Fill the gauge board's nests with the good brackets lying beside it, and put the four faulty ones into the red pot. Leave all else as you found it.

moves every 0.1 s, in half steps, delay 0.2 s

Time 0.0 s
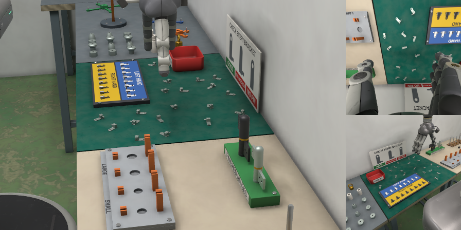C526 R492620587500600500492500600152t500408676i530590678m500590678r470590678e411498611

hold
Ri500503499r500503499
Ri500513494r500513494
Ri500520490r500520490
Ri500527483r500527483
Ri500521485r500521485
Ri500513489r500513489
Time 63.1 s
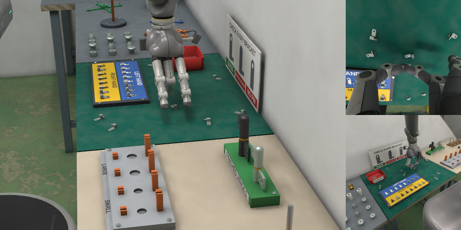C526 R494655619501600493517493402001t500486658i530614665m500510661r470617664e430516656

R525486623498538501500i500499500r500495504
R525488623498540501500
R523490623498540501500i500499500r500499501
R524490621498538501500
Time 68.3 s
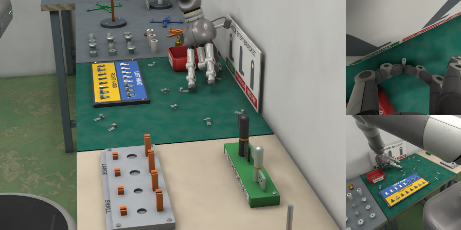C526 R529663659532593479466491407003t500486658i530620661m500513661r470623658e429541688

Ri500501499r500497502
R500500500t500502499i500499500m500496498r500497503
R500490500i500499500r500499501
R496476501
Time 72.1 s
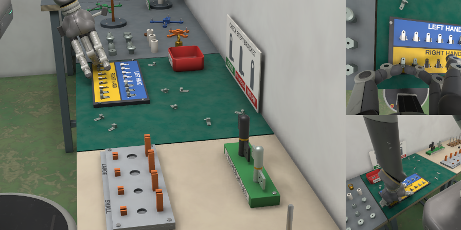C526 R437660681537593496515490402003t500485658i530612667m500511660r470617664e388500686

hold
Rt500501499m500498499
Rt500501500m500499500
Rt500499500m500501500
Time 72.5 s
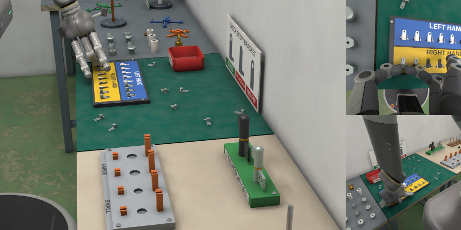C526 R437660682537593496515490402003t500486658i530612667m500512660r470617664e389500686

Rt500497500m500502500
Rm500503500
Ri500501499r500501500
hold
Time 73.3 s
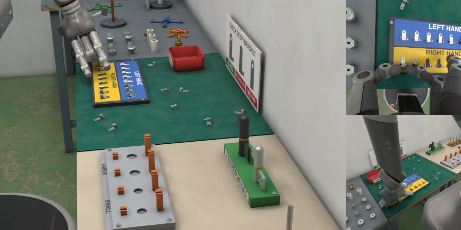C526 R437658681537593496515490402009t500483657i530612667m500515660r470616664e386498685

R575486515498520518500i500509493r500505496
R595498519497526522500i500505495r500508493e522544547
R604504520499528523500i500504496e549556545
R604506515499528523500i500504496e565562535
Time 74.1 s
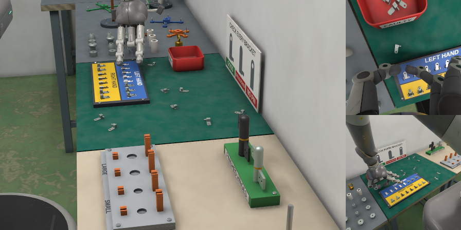C526 R475657687504599488482489402009t500483657i530621661m500515660r470623659e402518696

R527506506504508505500
R508502504503502501500
hold
hold
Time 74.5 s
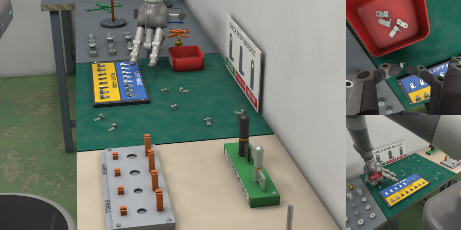C526 R482658689497599490475489404009t500483657i530621660m500515660r470623659e410524696

R500514500
R499528503500498500500
R499524503
R500512500t500504500i500504496m500496500
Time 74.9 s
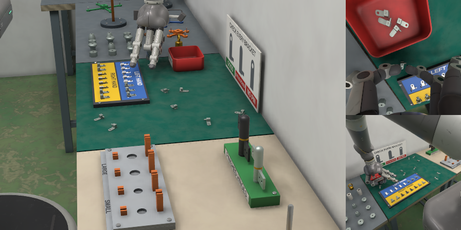C526 R482662689497599490476490404009t500483657i530621660m500515660r470623659e411526697

Rt500505500m500495500
Rm500495500
R500500500t500504500i500504496m500495500
Rt500500499i500503497m500497498r500501499
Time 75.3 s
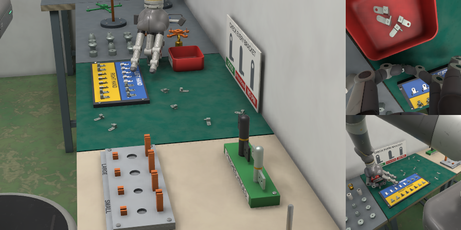C526 R482663689497599490476489404003t500486658i530620661m500512661r470623659e412527697

Ri500501499r500498501
R500498500i500499500m500497497r500497503
R500488500t500501499i500499501r500497502
R497478499502496499500t500502499m500497498r500499501
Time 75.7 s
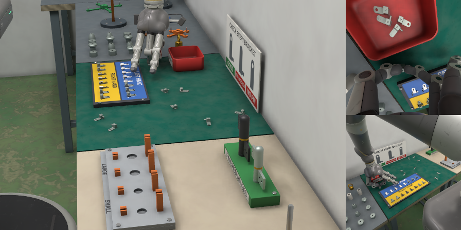C526 R482663689497599490476490404003t500485658i530617663m500511660r470618663e412527697

R490474491502478499500
R483474480500456500500i500501499m500497499r500497502
R475482470500434500500r500499501
R469490464500418500500
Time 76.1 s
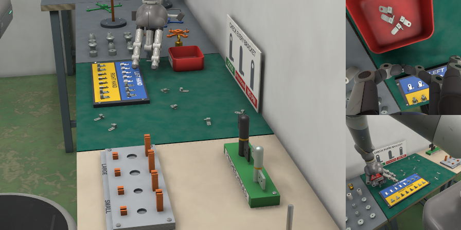C526 R480658687500600490493490401003t500485658i530617664m500511660r470617664e409520693

R463494460501410502500i500498501r500499501
R463494460501410502500i500497502r500499500
R466496461503410501500i500496503
R466496461501408502500i500496503
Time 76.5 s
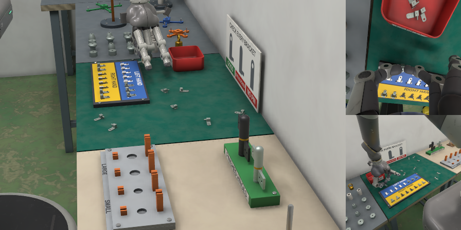C526 R473656679505600492556491417003t500485658i530615665m500511660r470615665e409509681

R465494459501408502500
R464494462501410504500
R466496461501410504500
R467498458501410502500
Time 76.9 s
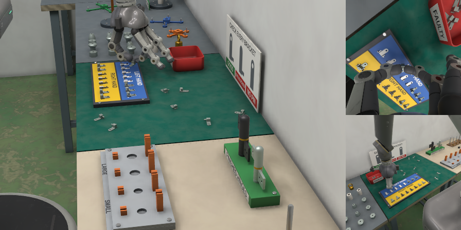C526 R465655670508600498596492473003t500485658i530611667m500511660r470611668e411501664

R467496458501410502500
R466496461501410502500
R466498461499410503500
R468500460499408503500
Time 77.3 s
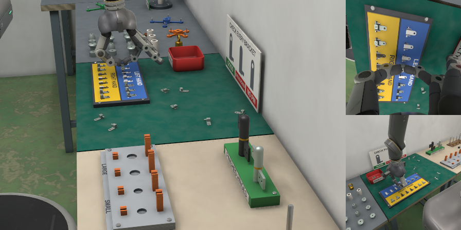C526 R457655662506600503591493542003t500485658i530611668m500511660r470610668e412497647

R466500461499410503500
R466500461499410503500
R466500463498410501500
R468502462500412500500
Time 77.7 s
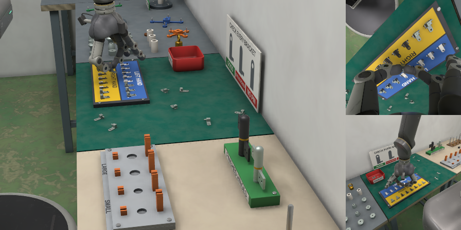C526 R450654653502600505542495591003t500485658i530611668m500511660r470610668e411495633

R475504468501428502500
R482506477499450503500
R490504491498474501500
R496502499
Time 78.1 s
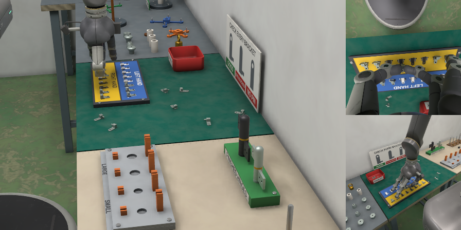C526 R444655646499600505488495599003t500485658i530611668m500511660r470610669e411495623

R500500500500500500500
hold
R500500500
R498502501500500500500
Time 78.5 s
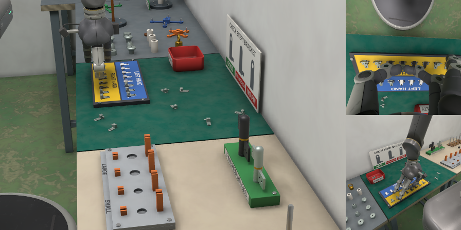C526 R444655646499600505485495599003t500485658i530611668m500511660r470610669e411496623

R500512500
R500524500
R501522502499500498500
R501514502
hold
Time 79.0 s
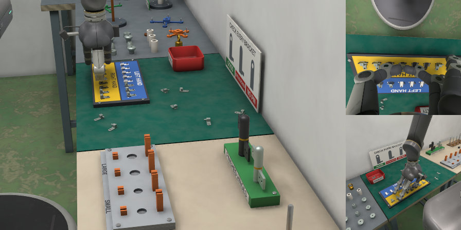C526 R443659646499600505485495599003t500485658i530611668m500511660r470610669e414498624

R500504500m500498499r500505496
Rt500501500m500499500r500502499
R500500500t500499500m500501500r500501500
Rt500497500m500502500
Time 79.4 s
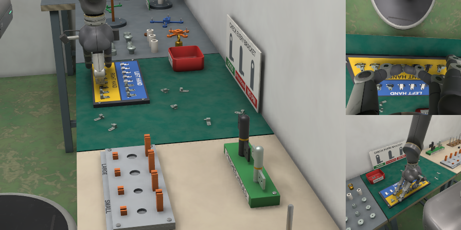C526 R444660647500600505485495599003t500485658i530611668m500511660r470610669e415498625

Rm500503500
Rt500497500
Rt500499500
hold
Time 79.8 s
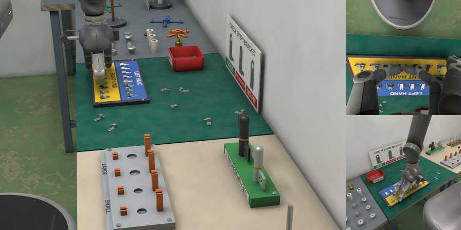C526 R444660647500600505485495599007t500483658i530611668m500513660r470610669e415498625

R500498500t500501500
R500488500
R504478499500498500500i500504497m500502500r500505496
R525474494502494499500i500509493r500508494
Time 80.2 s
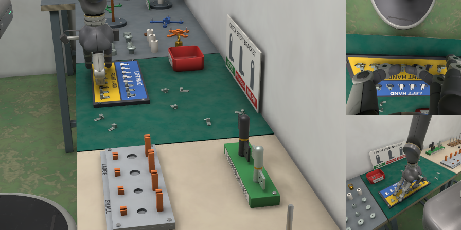C526 R444660647500600505485495599008t500482658i530611668m500514661r470610669e414498625

R552476486503488501500i500510492r500510492
R581486479503480501500i500508493r500507494
R599498475503476501500i500505495m500500499r500505496
R607506474503474501500i500504497r500506495
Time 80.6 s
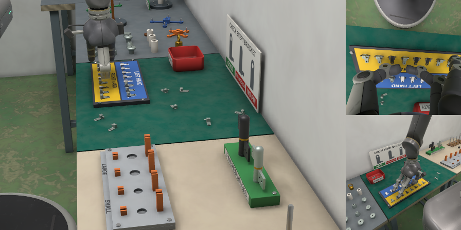C526 R451654645499600506478494597010t500483658i530620661m500515661r470616665e413499617

R609510474503474501500r500506495
R609510474504474501500r500505496
R606510475504476501500r500505496
R585514477502480499500r500505496
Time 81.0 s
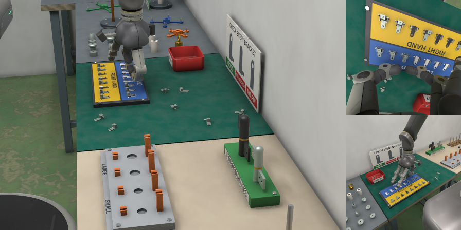C526 R475656639496600507459492591009t500483658i530625656m500515660r470619662e424511606

R561514486502486499500
R530508494499492498500
R508502499
hold
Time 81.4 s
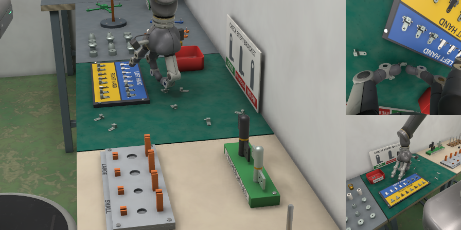C526 R492659634494599509447489584009t500483658i530625657m500515660r470624658e430520603

hold
R499514498
R500528500
R500526500
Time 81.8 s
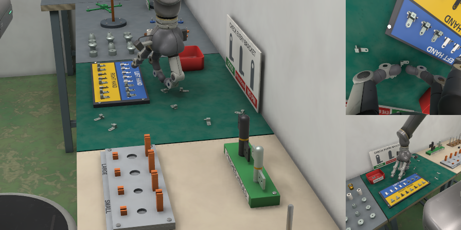C526 R492659634495600508447490584009t500483658i530625657m500515660r470624657e431521603

R500514500t500504500m500496500
R500504500500500500500t500505500
R500500500m500496500
Rt500504500m500495500
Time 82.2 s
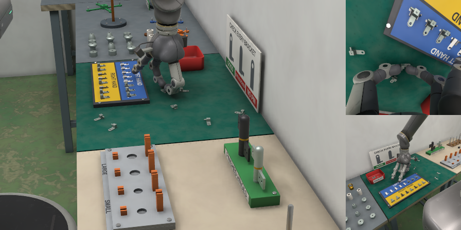C526 R492663635495600508447490584006t500484658i530625657m500514660r470624657e432523603

Rt500504500
Rt500500499i500499501m500498499r500498501
R500500500t500500498i500496503m500497497r500495504
R498490501i500495505r500493506
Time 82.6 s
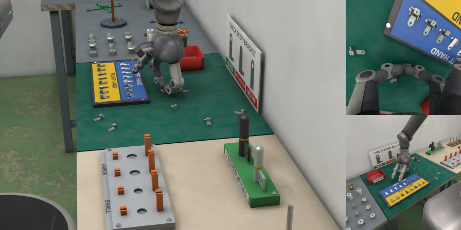C526 R492663635495600508447490584001t500487659i530625657m500511661r470624657e432523603

R496478501500504500500t500503499i500495504m500497499r500494505
R489470506500520500500i500493505r500492506
R478472516500540500500
R465480527498562501500i500494505m500496498r500495503
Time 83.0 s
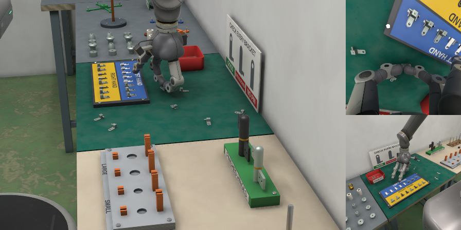C526 R491660635495600509449490586001t500486658i530619662m500511660r470617663e430519604

R457488534498578501500
R451492538498584501500
R453492535498584501500i500501499
R453492535498584501500i500503497
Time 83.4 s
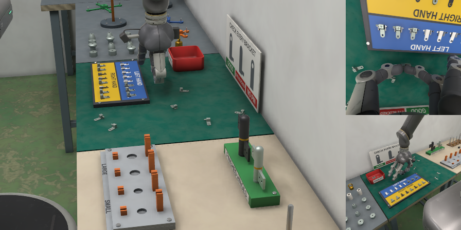C526 R483656641500600509497491600001t500487658i530613667m500511660r470611667e425510614

R453494535498584501500
R451496536497584503500i500498501
R453496535497584503500
R453498535499586503500
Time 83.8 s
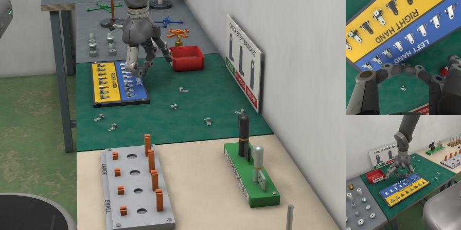C526 R473655649504600506558493581001t500487658i530615665m500511660r470611667e420502629

R455500534499582503500
R463504527499566503500
R475506521498548501500
R487504511500524500500
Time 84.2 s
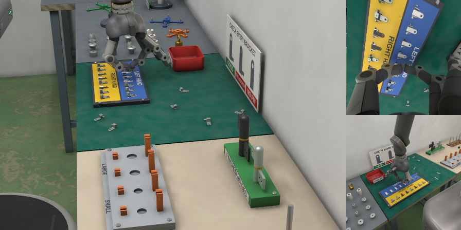C526 R463655656505600502595495532001t500487658i530612667m500511660r470611667e415498644

R495502504500506500500
hold
hold
R499512498501502502500
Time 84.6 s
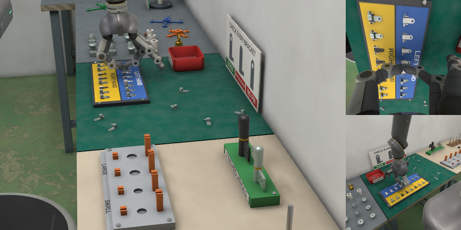C526 R460656658505600501599495516001t500487658i530612667m500511660r470611667e414498647

R499522496
R499520498
R500512500
R500506500
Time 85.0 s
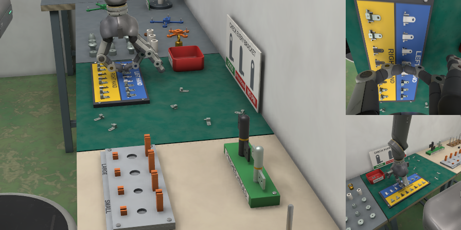C526 R460659658504600501599496515001t500487658i530612667m500511660r470611667e417501647

R500504500t500502499i500499501m500497499
Rt500501500i500499500m500499500
Rt500499500i500500499m500501500
Rt500497500i500501499m500502500
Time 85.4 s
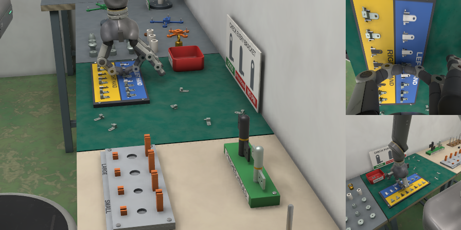C526 R461660658504600501599496515001t500487659i530611667m500511660r470611667e417501648

Rt500496500m500504500
Ri500506497r500506496
Ri500508494r500510493
Rt500499499i500509493r500510493
